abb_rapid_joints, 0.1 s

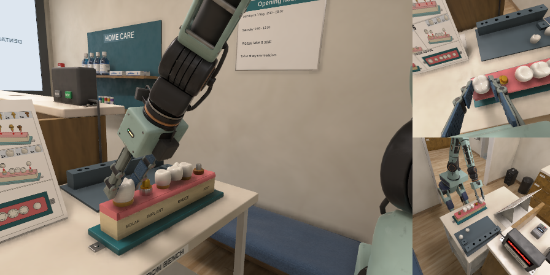R joints -47 11 -52 135 68 6 120, 514 -29 114, 58 -7 -81, -12 -99 0, 42. Torso joints 347. Camera 130 314 315, 49 -85 -20, -86 -50 4
MoveAbsJ [-47.5,10.9,-52.3,134.9,67.5,5.8,119.7], vmax, fine, tool0;
g_MoveTo 42.4;
Set_torso [346.5];

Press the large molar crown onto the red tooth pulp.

MoveAbsJ [-47.4,10.9,-52.3,134.9,67.6,5.8,119.7], vmax, fine, tool0;
g_MoveTo 32.9;
